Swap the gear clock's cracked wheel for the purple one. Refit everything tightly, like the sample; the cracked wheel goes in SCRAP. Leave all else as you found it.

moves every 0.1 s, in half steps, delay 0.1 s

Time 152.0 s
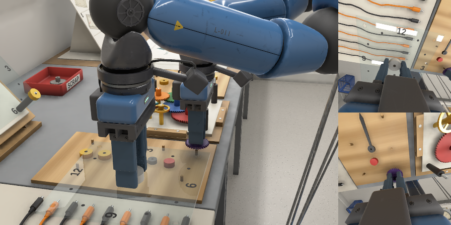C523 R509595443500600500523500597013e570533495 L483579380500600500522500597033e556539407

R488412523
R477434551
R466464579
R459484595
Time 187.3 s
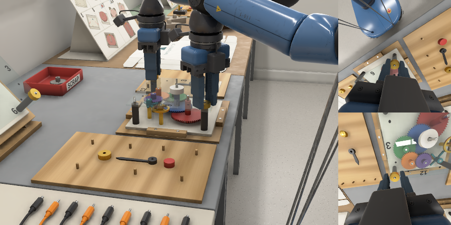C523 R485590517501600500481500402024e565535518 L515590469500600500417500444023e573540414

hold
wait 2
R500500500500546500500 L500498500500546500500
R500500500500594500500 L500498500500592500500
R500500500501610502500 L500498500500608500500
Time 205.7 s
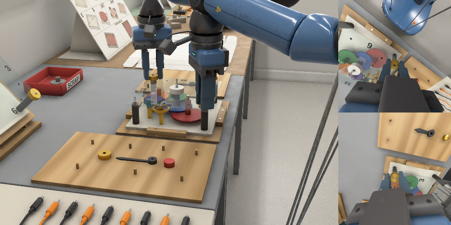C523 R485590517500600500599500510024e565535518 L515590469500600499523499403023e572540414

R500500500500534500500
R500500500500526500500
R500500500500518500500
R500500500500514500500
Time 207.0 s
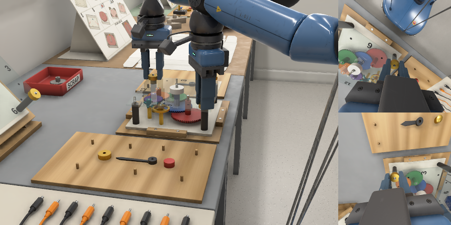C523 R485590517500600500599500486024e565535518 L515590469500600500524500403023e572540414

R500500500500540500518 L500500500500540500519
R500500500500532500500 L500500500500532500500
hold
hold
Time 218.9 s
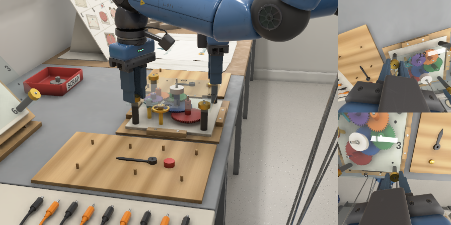C523 R524590507500600500508500600024e603540520 L476589478500600500572500569024e543533434

R500502500500610500500 L500504500500612500500
R500502500500610500500 L500504500500612500500
R500502500500610500500 L500504500500612500500
R500502500500610500500 L500504500500610500500
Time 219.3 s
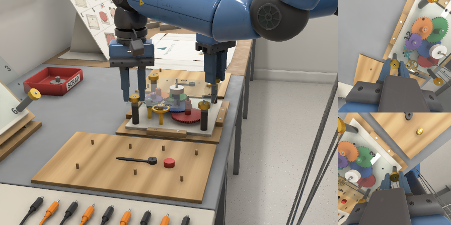C523 R524590507500600500585500552024e603540520 L476590478500600500598500482024e542533434

R500502500500610500500 L500504500500610500500
R500502500500610500500 L500504500500612500500
R500502500500608500500 L500504500500612500500
R500502500500608500500 L500504500500610500500
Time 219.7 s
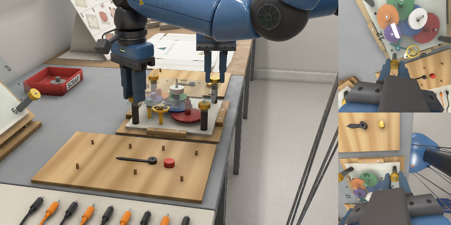C523 R524590507500600500596500473024e603540520 L476590478500600500552500415024e542533434

R500502500500610500500 L500504500500610500500
R500502500500610500500 L500504500500612500500
R500502500500602500510 L500504500500604500510
R500502500500564500500 L502504499500564500500
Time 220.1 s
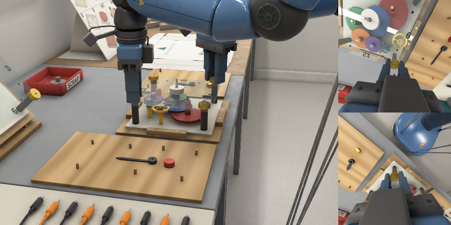C523 R524590507500600500546500411024e603540520 L476590478500600500475500403024e542533434

R500502500500522500500 L502504499500524500500
R500502500500504500500 L500502500
R500500500500492500500 L500498500500492500500
R500498500500452500500 L500498500500454500500
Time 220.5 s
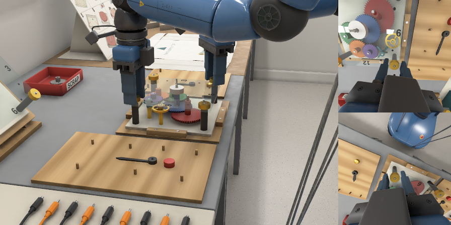C523 R524590507500600500539500408034e603540520 L476590478500600500467500406034e543533434

R500498500500412500500 L500500500500412500500
R500500500500394500500 L500500500500394500500
R500500500500392500500 L500500500500392500500
R500500500500390500500 L500500500500390500500
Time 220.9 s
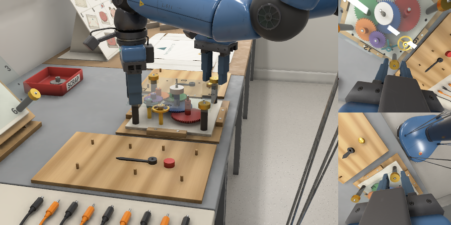C523 R524590507500600500591500458034e603540520 L476590478500600500538500408034e542533434

R500498500500390500500 L500498500500390500500
R500498500500390500500 L500498500500390500500
R500500500500390500500 L502500499500390500500
R500500500500390500500 L502500499500390500500
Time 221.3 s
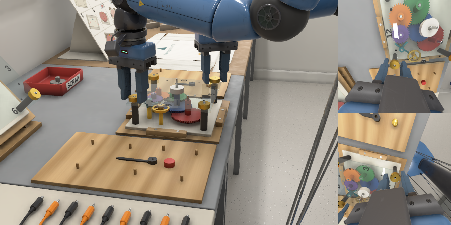C523 R524590507500600500592500539034e603540520 L476590478500600500594500467034e543533434

R502500499500390500500 L500498500500390500500
R500498500500390500500 L500498500500390500500
R500498500500390500500 L500500500500390500500
R500500500500392500500 L500500500500390500500
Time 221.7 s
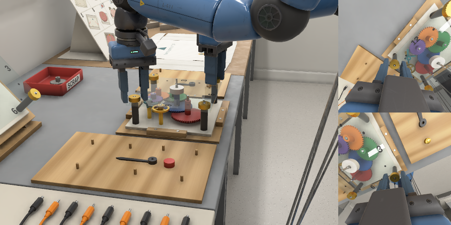C523 R524590507500600500532500595034e603540520 L476590478500600500588500548034e543533434

R500500500500392500500 L500500500500392500500
R500500500500390500500 L500500500500392500500
R500498500500390500500 L500500500500390500500
R500498500500390500500 L500498500500390500500
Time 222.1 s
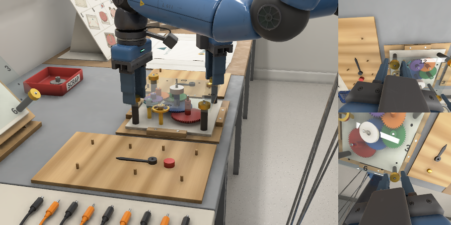C523 R524590507500600500461500592034e603540520 L476590478500600500534500594034e543533434

R500500500500390500500 L500498500500390500500
R500500500500390500500 L500500500500390500500
R500498500500390500500 L500500500500390500500
R502498499501390502500 L500498500500390500500
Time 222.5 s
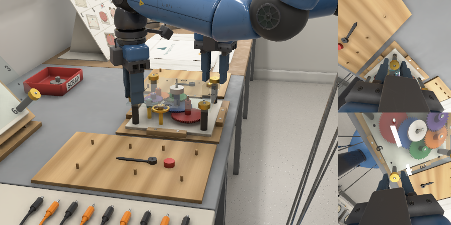C523 R524590507500600499406500533034e602540520 L476590478500600499453501588034e542533434

R503500501501392502500 L502498499501392502500
R501500502500392500500 L502500499501392502500
R500500500500390500500 L503500501500390500500
R500498500500390500500 L500498500500390500500
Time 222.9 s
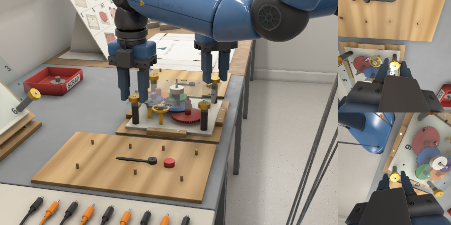C523 R524590507500600500417500444034e603540520 L476590478500600500401500514034e543533434

R500500500500390500500 L498500501500390500500
R500500500500390500500 L500500500500390500500
R500500500500398500500 L500500500500398500500
R500498500500438500500 L502500499501436502500
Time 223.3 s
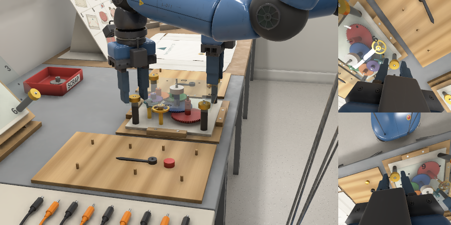C523 R524590508500600500475500403034e602540520 L476590478500600500416500445034e542533434

R502498499500478500500
L500498500500498500500
R500500500500500500466 L498498501500500500466
hold
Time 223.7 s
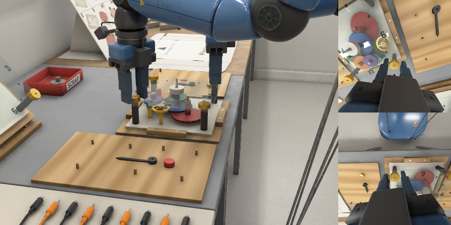C523 R524590507500600500494500400034e602540520 L476590478500600500428500430034e543533434

R500500500
hold
hold
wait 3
R502500499500546500500 L502500499500548500500
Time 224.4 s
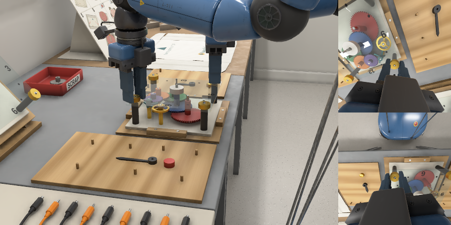C523 R524590507500600500494500400024e602540520 L476590478500600500428500430024e543533434

R502500499500594500500 L500500500500594500500
R502500499500608500500 L500500500500608500500
R500500500500608500500 L500500500500608500500
R500500500500610500500 L500500500500610500500
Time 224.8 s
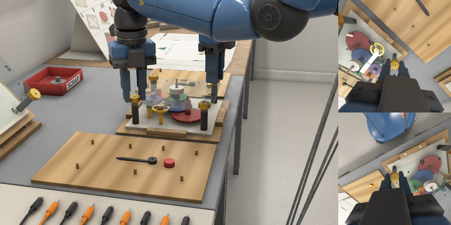C523 R524590507500600500434500424024e602540520 L476590478500600500401500489024e543533434

R500500500500610500500 L500500500500610500500
R500500500500610500500 L500500500500610500500
R500500500500610500500 L500500500498610501500
R500500500500610500500 L500500500498610501500
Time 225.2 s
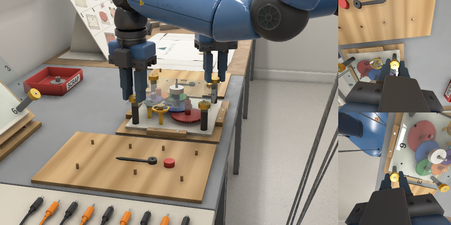C523 R524590507500600500400500498024e603540520 L476590478500600500425500566024e543533434

R500500500500610500500 L500500500500610500500
R500500500500610500500 L500500500499610498500
R500500500500610500500 L500500500499610498500
R500500500500610500500 L500500500500610500500
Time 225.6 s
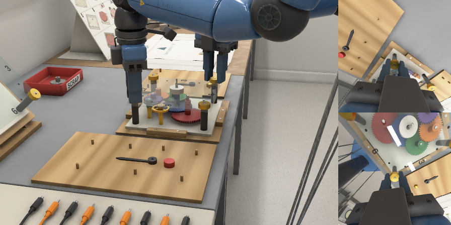C523 R524590507500600500431500573024e603540520 L476590478500600500499500600024e542533434

R500500500500610500500 L500500500500610500500
R500500500499610498500 L500500500500608500500
R500500500499610498500 L500500500500608500500
R500500500500610500500 L500500500500610500500
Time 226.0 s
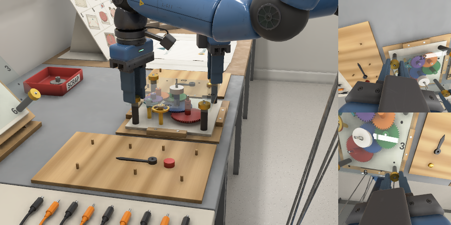C523 R524590507500600500498500600024e603540520 L476590478500600500566500576024e543533434

R500500500500610500500 L500500500500610500500
R500500500500610500500 L500500500500610500500
R500500500500608500500 L500500500500610500500
R500500500500608500500 L500500500500610500500
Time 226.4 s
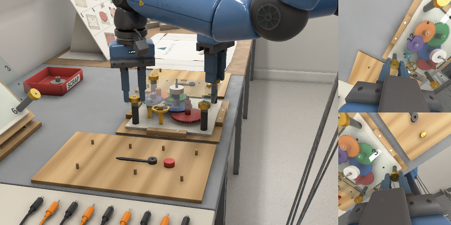C523 R524590507500600500579500561024e603540520 L476590478500600500600500492024e542533434

R500500500500610500500 L500500500500610500500
R500500500500610500500 L500500500500610500500
R500500500500610500500 L500500500500610500500
R501500502500610500500 L500500500500610500500
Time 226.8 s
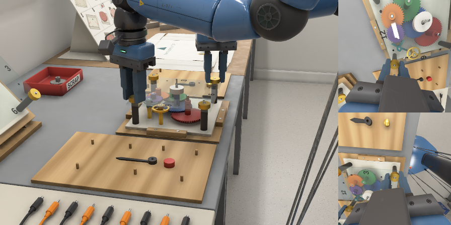C523 R524590507500600500599500483024e603540520 L476590478500600500561500421024e542533434

R501500502500610500500 L500500500500610500500
R501500502500610500500 L500500500500610500500
R500500500500602500510 L500500500500602500510
R500500500500564500500 L500500500500564500500
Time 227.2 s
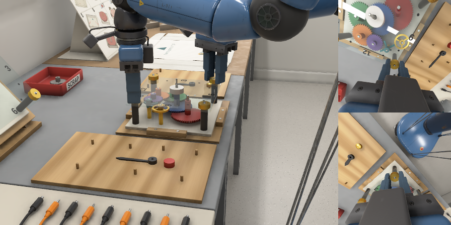C523 R524590507500600500562500422024e603540520 L476590478500600500492500400024e542533434

R500500500500524500500
L502500499500504500500
hold
hold
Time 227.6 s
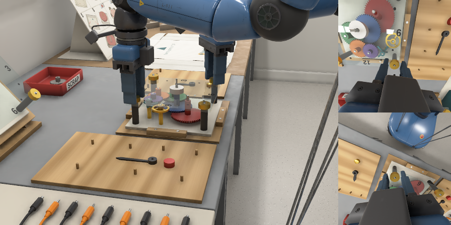C523 R524590507500600500537500407034e603540520 L476590478500600500464500407034e543533434

R500498500500492500500 L500498500500492500500
R500498500500452500500 L500500500500452500500
R500500500500412500500 L500500500500412500500
R502500499500394500500 L500500500500394500500
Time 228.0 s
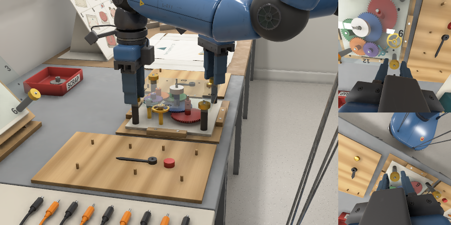C523 R524590507500600500551500414034e603540520 L476590478500600500479500402034e543533434

R502500499500390500500 L500498500500390500500
R500500500500390500500 L500498500500390500500
R500500500500390500500 L500500500500390500500
R500500500500390500500 L500500500500390500500
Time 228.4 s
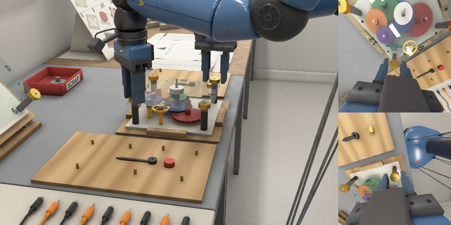C523 R524590507500600500598500478034e603540520 L476590478500600500557500418034e543533434

R501500502500390500500 L500500500500390500500
R501498502500390500500 L500500500500390500500
R500498500500392500500 L500500500500390500500
R500500500500390500500 L500500500500390500500
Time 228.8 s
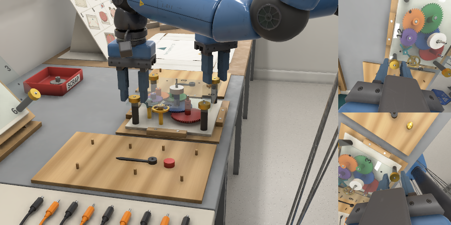C523 R524590508500600500575500566034e603540520 L476590478500600500600500498034e543533434

R500500500500390500500 L500498500500392500500
R500500500500390500500 L500498500500392500500
R500500500500390500500 L500500500500390500500
R500500500500390500500 L502500499500390500500
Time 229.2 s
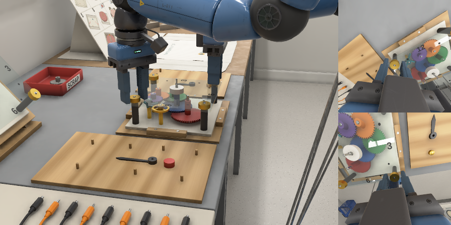C523 R524590508500600500502500600034e603540520 L476590478500600500569500572034e543533434

R502498499500390500500 L501500502500390500500
R502498499500392500500 L501500502500390500500
R500500500500392500500 L500498500500390500500
R500500500501390502500 L502498499500390500500
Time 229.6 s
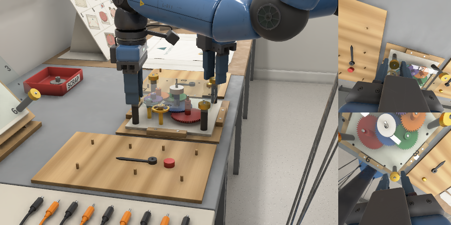C523 R524590507500600499427501569034e602540520 L476590478500600500493500600034e542533434

R500500500501390502500 L500500500500390500500
R500500500500390500500 L500500500500392500500
R500500500500390500500 L500500500501392502500
R500500500500390500500 L500500500501390502500
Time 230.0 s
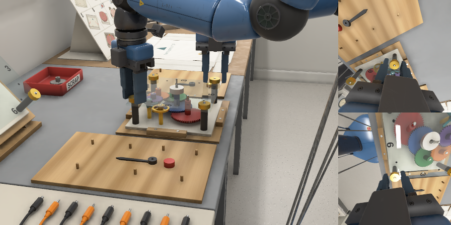C523 R524590507500600500400500492034e603540520 L476590478500600500421500562034e543533434

R500498500500390500500 L502500499500390500500
R500498500500390500500 L500498500500390500500
R500500500500392500500 L500498500500390500500
R502500499500392500500 L500500500500390500500
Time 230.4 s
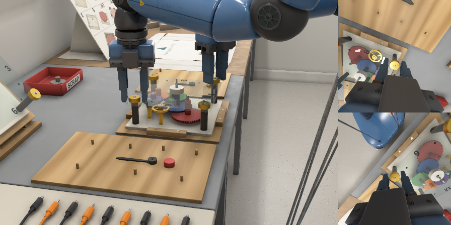C523 R524590507500600500431500427034e602540520 L476590478500600500400500493034e543533434

R502500499500398500500 L500500500500398500500
R500500500500436500500 L500500500500436500500
R500500500500478500500
hold
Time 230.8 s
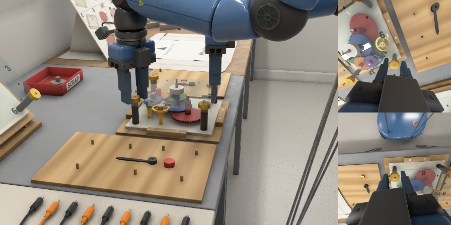C523 R524590507500600500493500400034e602540520 L476590478500600500428500431034e542533434

R500500500500500500465 L500498500501500502465
hold
hold
hold
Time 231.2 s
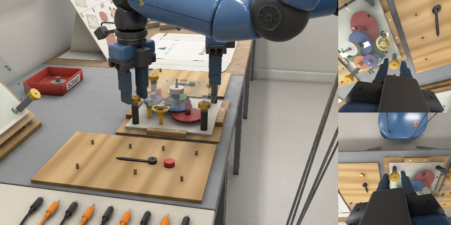C523 R524590507500600500494500400024e602540520 L476590478500600500428500430028e543533434

hold
hold
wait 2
R500498500500546500500 L500500500499546498500
R500498500500592500500 L500500500499594498500
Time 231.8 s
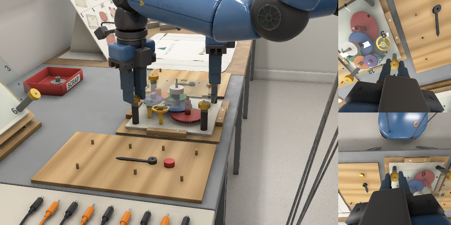C523 R524590507500600500489500401023e602540520 L476590478500600500425500434023e543533434

R500498500500608500500 L500500500500610500500
R500498500500610500500 L500500500500608500500
R500498500500610500500 L500500500500610500500
R500498500500610500500 L500500500500610500500
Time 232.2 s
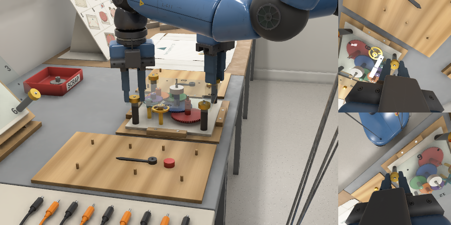C523 R524590507500600500420500440023e602540520 L476590478500600500400500510023e543533434

R500498500500610500500 L500500500500610500500
R500498500500610500500 L500500500500610500500
R500498500500610500500 L500500500500610500500
R500498500500610500500 L500500500500610500500
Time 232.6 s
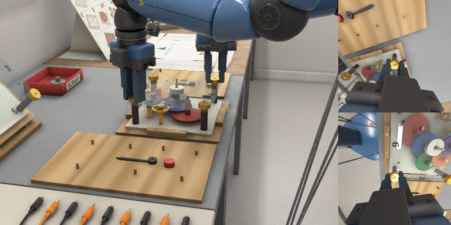C523 R524590507500600500400500509023e603540520 L476590478500600500433500574023e543533434

R500498500500610500500 L500500500500610500500
R500498500500610500500 L500500500500610500500
R500498500500610500500 L500500500500608500500
R500498500500610500500 L500500500500608500500
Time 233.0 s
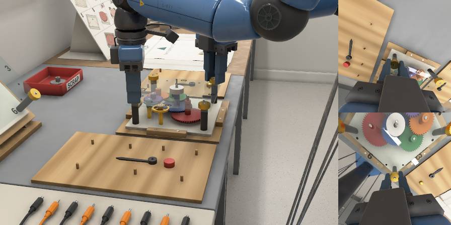C523 R524590507500600500439500580023e603540520 L476590478500600500509500600023e543533434

R500498500500610500500 L500500500500610500500
R500498500500608500500 L500500500500610500500
R500498500500608500500 L500500500500610500500
R500498500499610498500 L500500500500610500500
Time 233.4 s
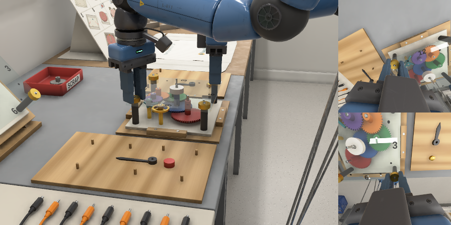C523 R524590507500600500528500596023e603540520 L476590478500600500586500552023e543533434

R500498500499610498500 L500500500500610500500
R500498500500610500500 L500500500500610500500
R500498500500610500500 L500500500498610501500
R500498500500610500500 L500500500500610500500
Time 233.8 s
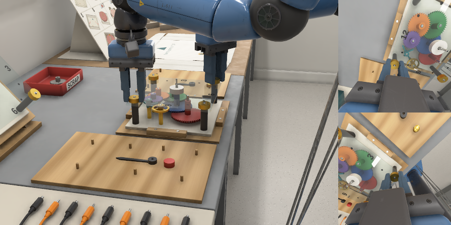C523 R524590507500600500590500544023e603540520 L476590478500600500596500471023e543533434

R500498500500610500500 L500500500500610500500
R500498500500610500500 L500500500500610500500
R500498500500610500500 L500500500500610500500
R501498502500610500500 L500500500500610500500
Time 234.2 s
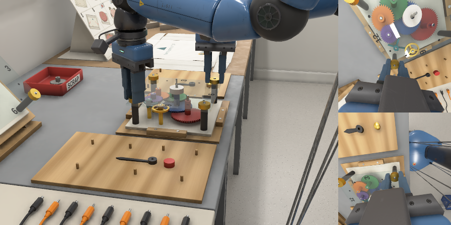C523 R524590507500600500596500472023e603540520 L476590478500600500552500415023e542533434

R501498502500610500500 L500500500500610500500
R500498500500602500511 L500500500500602500511
R500498500500564500500 L500500500500562500500
L500500500500522500500
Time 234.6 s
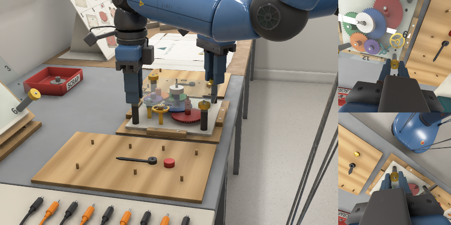C523 R524590507500600500541500409023e603540520 L476590478500600500468500405023e542533434

hold
hold
hold
R502500499500492500500 L502500499500492500500
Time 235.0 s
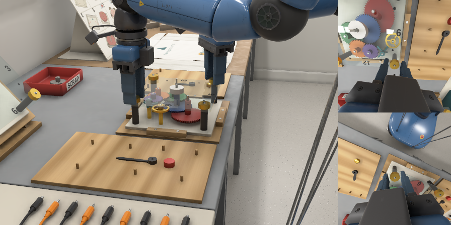C523 R524590507500600500537500407034e603540520 L476590478500600500464500407034e542533434

R502500499500454500500 L502500499500454500500
R501500502500414500500 L500500500500412500500
R500500500500394500500 L500498500500394500500
R500500500500390500500 L500498500500390500500
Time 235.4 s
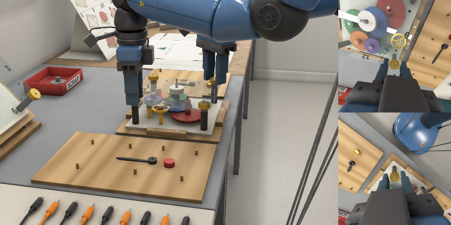C523 R524590508500600500573500432034e603540520 L476590478500600500508500400034e542533434

R500500500500390500500 L500500500500390500500
R500500500500390500500 L500500500500390500500
R500498500500390500500 L500500500500390500500
R500498500500392500500 L500498500500392500500
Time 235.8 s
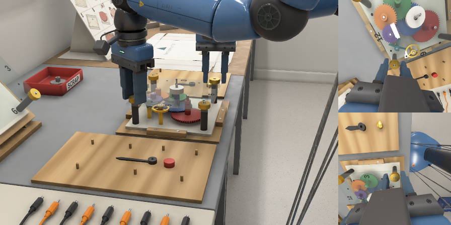C523 R524590507500600500600500509034e603540520 L476590478500600500580500440034e542533434

R500500500500392500500 L502500499500392500500
R502500499500390500500 L502500499500390500500
R502500499500390500500 L500500500500390500500
R500500500500390500500 L500498500500390500500
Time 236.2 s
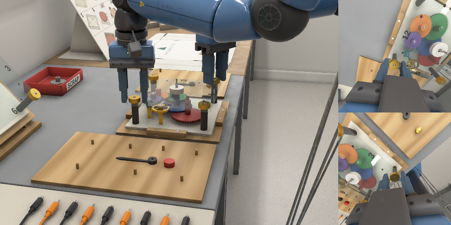C523 R524590507500600500560500580034e603540520 L476590478500600500598500518034e543533434

R500500500500390500500 L500498500500390500500
R500498500500390500500 L500500500500390500500
R500498500500390500500 L500500500500390500500
R500500500500390500500 L500500500500390500500
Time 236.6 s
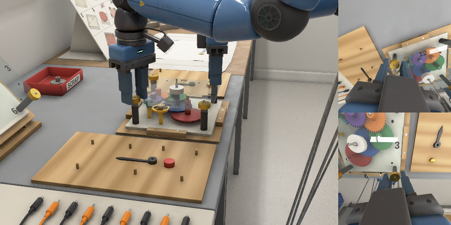C523 R524590507500600499481501598034e603540520 L476590478500600500553500585034e543533434

R500500500500390500500 L500498500500390500500
R500500500501390502500 L500498500500390500500
R500500500501390502500 L500500500500390500500
R502500499500390500500 L500500500500392500500
